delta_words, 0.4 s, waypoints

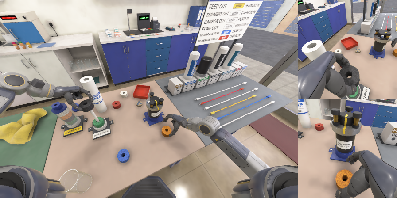R 117 556 297, -49 87 -11, -22 0 98, 84, tips 15 -3 124, 23 96 125, 6 97 125, -10 40 66, -22 39 59. L -331 391 345, 45 87 -19, -38 0 -92, 53, tips 15 -11 125, 24 -79 125, 7 -79 126, -10 -43 56, -22 -42 51. Base. Head 0 46. Camera 1491, 0 72 70, 100 0 0

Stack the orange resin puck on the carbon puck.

R down 29 near 1 close 14t500511500i500493500m500493500r500500499l500500500 L right 2 down 15 away 2 tipaway 1 tipleft 1 close 15t502475496i499512498m500513497r500501501l501501501 B500500500
